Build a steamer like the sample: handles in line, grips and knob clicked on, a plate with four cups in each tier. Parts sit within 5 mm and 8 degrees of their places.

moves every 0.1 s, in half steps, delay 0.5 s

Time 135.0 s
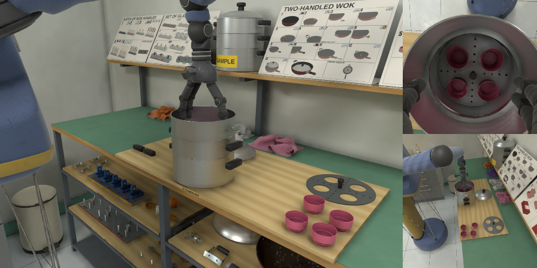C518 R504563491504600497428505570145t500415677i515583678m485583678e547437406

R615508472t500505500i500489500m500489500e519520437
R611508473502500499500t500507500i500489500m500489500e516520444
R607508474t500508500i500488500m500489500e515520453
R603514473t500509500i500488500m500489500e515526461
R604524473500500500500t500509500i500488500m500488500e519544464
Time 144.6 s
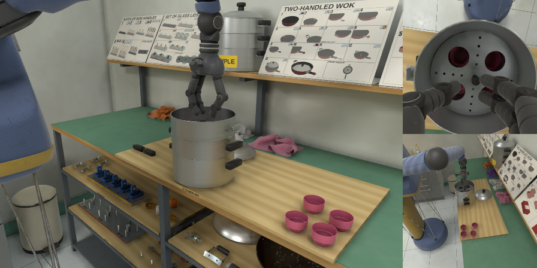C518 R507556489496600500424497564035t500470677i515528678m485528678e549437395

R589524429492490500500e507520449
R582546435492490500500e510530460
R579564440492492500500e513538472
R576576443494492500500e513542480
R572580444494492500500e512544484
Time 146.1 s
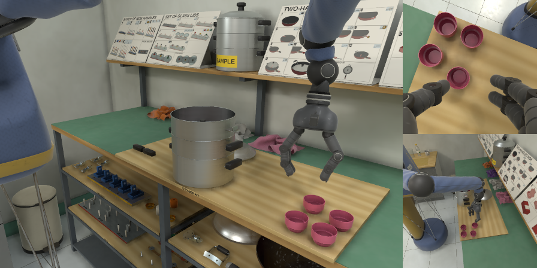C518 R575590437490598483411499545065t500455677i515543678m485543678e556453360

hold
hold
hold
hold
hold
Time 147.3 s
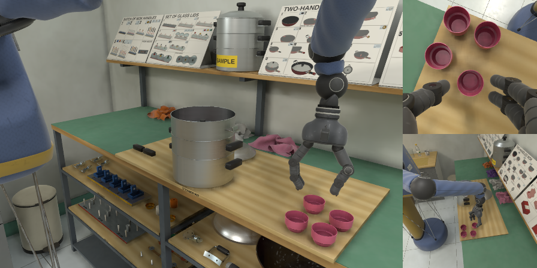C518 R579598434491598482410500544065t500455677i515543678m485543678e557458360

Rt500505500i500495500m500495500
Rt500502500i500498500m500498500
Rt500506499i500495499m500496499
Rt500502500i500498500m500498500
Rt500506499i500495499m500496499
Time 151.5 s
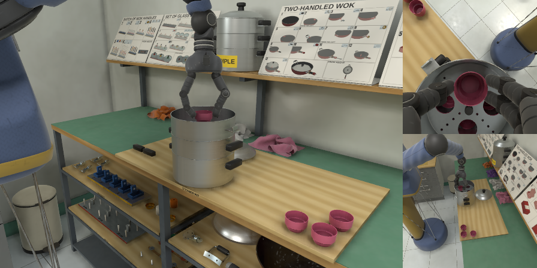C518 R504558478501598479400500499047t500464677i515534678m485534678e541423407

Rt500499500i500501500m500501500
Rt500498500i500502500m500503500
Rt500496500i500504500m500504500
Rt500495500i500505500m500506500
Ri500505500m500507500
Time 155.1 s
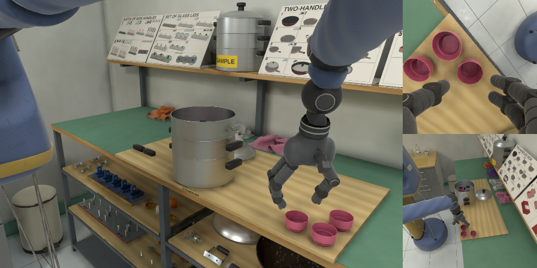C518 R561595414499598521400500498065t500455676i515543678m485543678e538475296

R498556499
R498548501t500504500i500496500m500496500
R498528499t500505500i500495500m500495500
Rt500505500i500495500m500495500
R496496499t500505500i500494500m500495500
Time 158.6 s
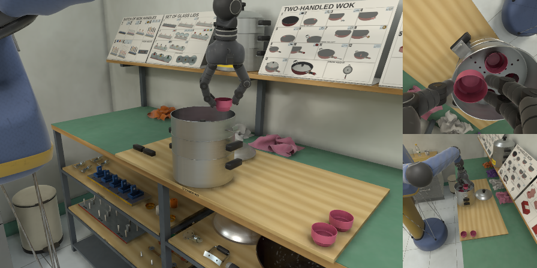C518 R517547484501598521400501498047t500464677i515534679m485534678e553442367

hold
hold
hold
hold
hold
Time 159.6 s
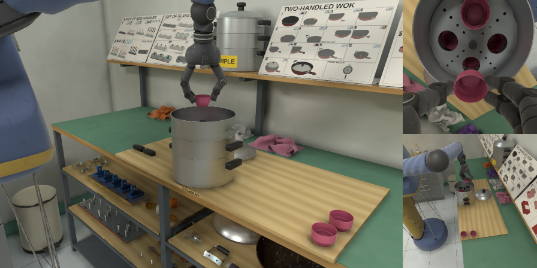C518 R503550506500598521400501498047t500464677i515534679m485534678e550439395

R498544499e507528504
R496532499e507524502
R496524499t500501500i500499500m500499500e504518501
Rt500501500i500499500m500499500e503512497
R498500501t500499500i500501500m500501500
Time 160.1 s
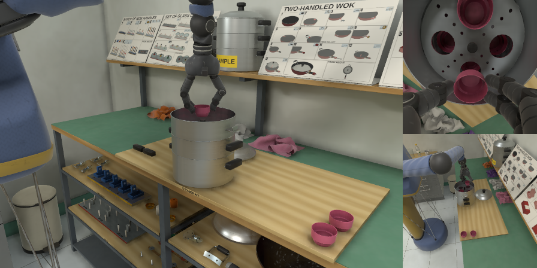C518 R503560506500598519400501498047t500464677i515534679m485534678e551445399

Rt500498500i500503500m500503500
Rt500496500i500504500m500504500
Rt500495500i500506500m500505500
Ri500508501m500505500
Ri500508501
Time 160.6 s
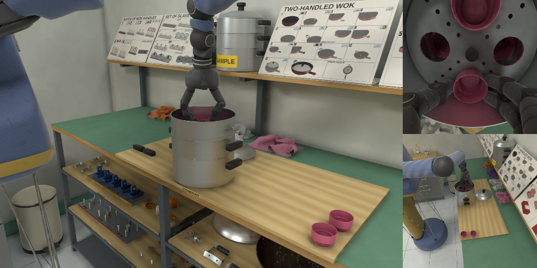C518 R503569506500598520400501498048t500464677i515534678m485534678e552449401

Ri500507501
Ri500507500m500502499
R494496502
R494476502
R496450499t500497500i500503500m500506500
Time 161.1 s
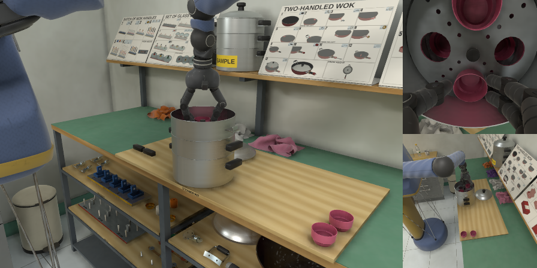C518 R503569506500598520400501498057t500458677i515537678m485539679e552450401

R501418496499498498500i500500501
R511406485499492496500i500499500e490446463
R536430457496480493500m500501500e498456436
R560468430493466489500m500499501e509484415
R577492416493460489500i500499500e512504404
R579502413493460487500m500499500e509506407
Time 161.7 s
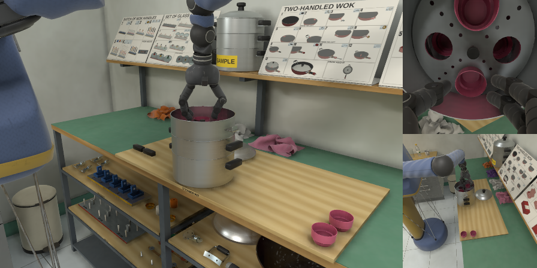C518 R503564506501598520400501498062t500458677i515544678m485541678e552447399

R575504416493460487500e504506412
R573504417491458488500e502510415
R573510417491458488500e501514417
R574520419491460488500
R570536422491464488500
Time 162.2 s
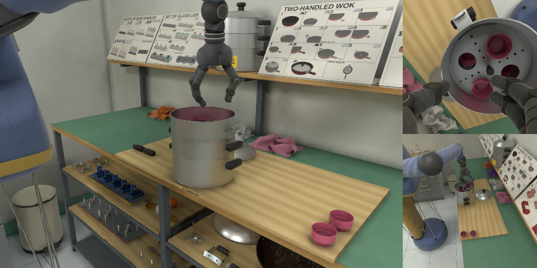C518 R515550492503598517403508475066t500455677i515544678m485544678e552439381

R569548422491464488500e503538431
R568554426491464490500e500536436
R568556426491464490500e498538438
R566554427491464490500e497540441
R563554426491466490500e495540443
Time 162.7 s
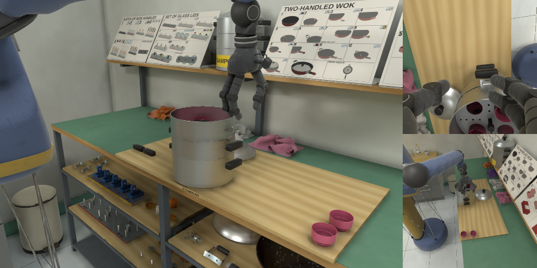C518 R537553469508599513422514440065t500455677i515543678m485543678e552442357

R565556425489466490500e495540443
R566556427489464490500e493536450
R566556427489464490500
R566554427490466492500
R566554427490466492500
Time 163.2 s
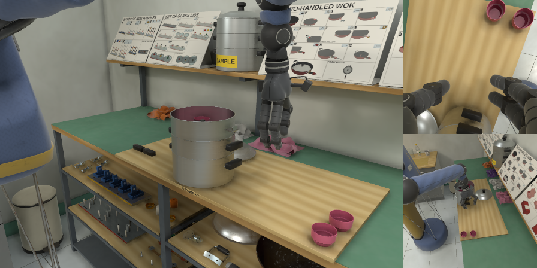C518 R557568448513599508448514415065t500455677i515543678m485543678e552451339

R564552429490466492500
R549540444492474494500
R534526462495482495500e494528477
R514512482e499526490
R501500496497498497500
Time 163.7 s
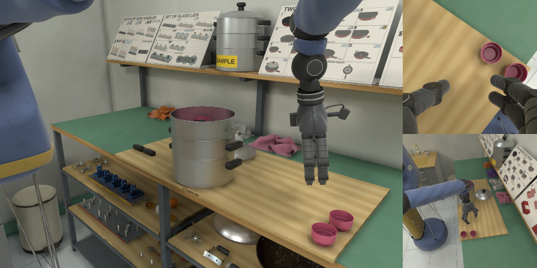C518 R575584428517598503480507402065t500455677i515543678m485543678e550461325

hold
hold
hold
hold
R498522501e502520501
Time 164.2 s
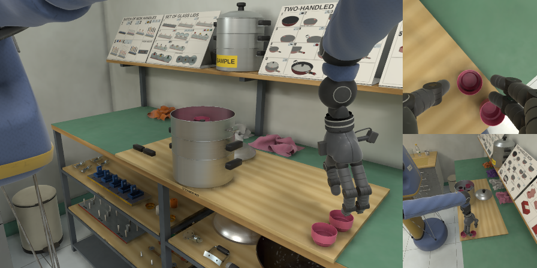C518 R588595414520598501502501400065t500455677i515543678m485543678e548469317

R499546502e505540503
R499556502e504548501
R499548502502500499500t500505500i500496500m500496500e505542503
R496528501i500495500m500495500
R496506501t500506500i500495500
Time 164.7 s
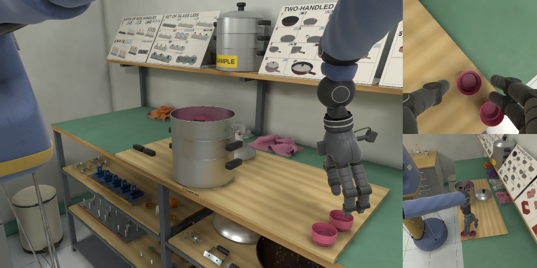C518 R588595414521598500502500400065t500455677i515543678m485543678e548469317

Rt500506500i500495500m500495500
Ri500495500m500495500
Rm500495500
Rt500504499m500498500
Rt500508498i500495499m500496499
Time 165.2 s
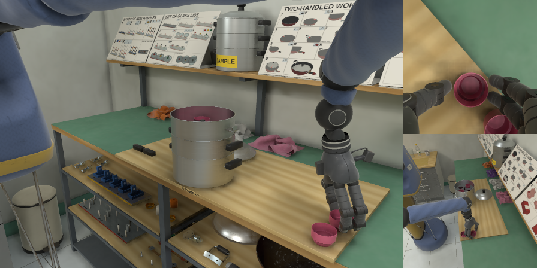C518 R588607415521598500502500400058t500459677i515540678m485540678e549478319

R498492499t500510498i500494499m500494499
R498472499t500508498
R495448503t500506499
R480424518t500504499i500496499m500496499
R464412534t500503500i500497500m500498500
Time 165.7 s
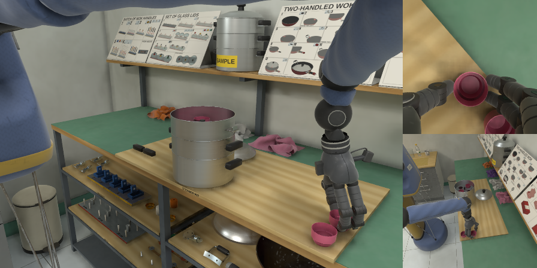C518 R588607415521598501502500400048t500464677i515535678m485535678e549478318

R446416555t500502500i500498500e512468536
R434430571t500502500i500499500m500499500e518460561
R428436579t500501500
R426436579
R425436577m500499500
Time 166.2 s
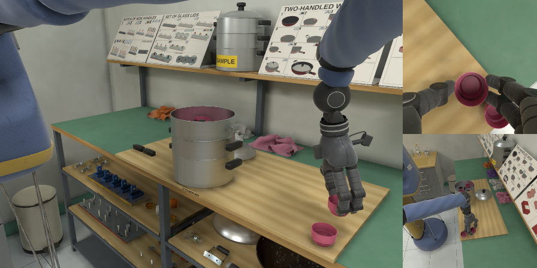C518 R586595417522598501502501400045t500466676i515534678m485535678e548476316

R425436577e515458581
R425436577i500499500e511452588
R425436577e508456585
R427438577e504458586
R426434579t500501499e500454587
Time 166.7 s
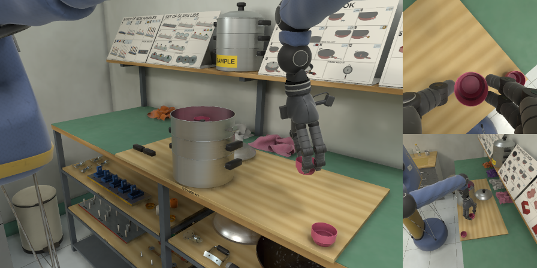C518 R568577437522598501502501400047t500465677i515534678m485535678e552466331

R425438577e496456588
R423442578e491454591
R424452580e474420600
R424462580t500503499i500497499m500498499e461402603
R422474582t500504499m500497499e463432605
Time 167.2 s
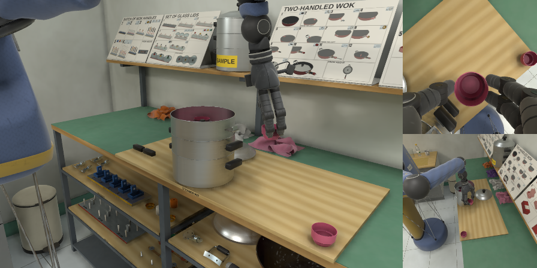C518 R549560458522598501502501400047t500465677i515535678m485535678e555453354

R422490580e473472602
R438506564t500505499i500497499m500497499e477484585
R459516542e476476558
R478512520i500496499m500497499e485484529
hold
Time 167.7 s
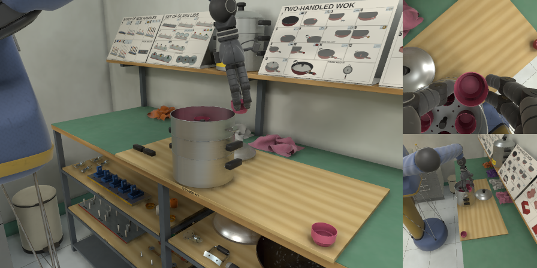C518 R529547480522598501502500400047t500465676i515534678m485535678e549432382

hold
hold
R495514503e495498512
R493532506499498498500e494504524
R495546505e504524524
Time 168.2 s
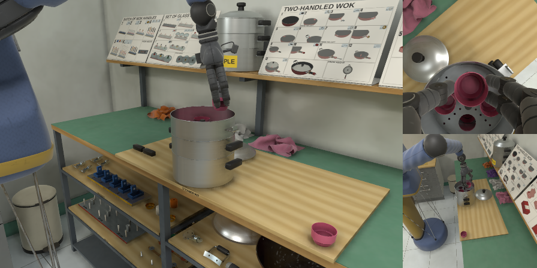C518 R517550493522598501502500400046t500466676i515534678m485535678e542424403

R498556501e513538517
R499554498500500500500
R498546499
R496534499
R496522499t500504500i500497500
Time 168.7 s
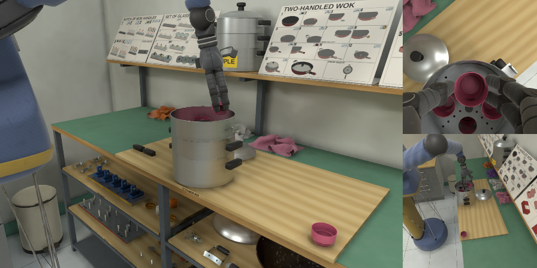C518 R517555493522598501503500400046t500466676i515534678m485535677e541423406

R496510499t500501500i500499500m500499500
Rt500499500i500501500m500501500
Rt500498500i500502500m500502500
Rt500497500i500504500m500504500
Rt500496500i500505500m500505500
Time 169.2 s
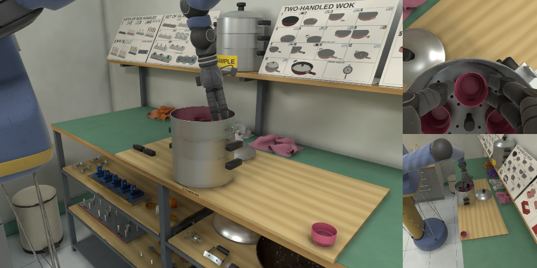C518 R517568493522598500503500400046t500466676i515534678m485535677e543432411

Rt500495500m500506500
Rt500496500i500503500m500506501
Rm500504501
Rm500502501
R496494499t500499500
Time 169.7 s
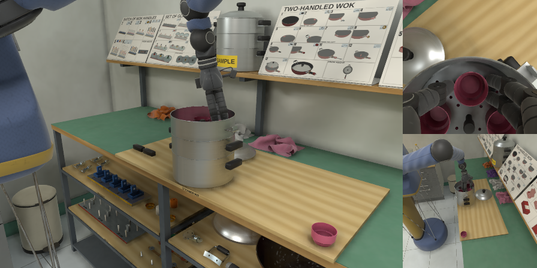C518 R517569493522598501503500400051t500463677i515537678m485537677e544433411

R496474501
R498448499t500497500i500503500m500502500
R501418489m500500499e491456459
R512404474499500502500e495450433
R532436442498500509500e515482399
R553484412499500513500e532518370
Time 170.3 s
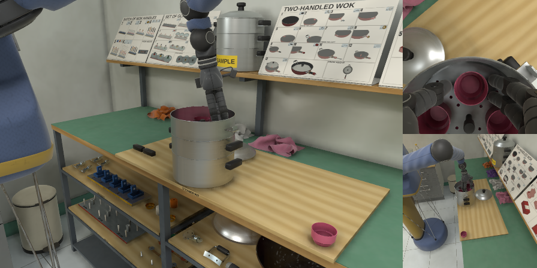C518 R517568493522598501503500400060t500459677i515540678m485543678e544433411

R564514396500500515500e535540358
R563524395500500515500e530548362
R559532400499500513500e522552372
R556542405497502513500e517558384
R552548408497502513500e512562389
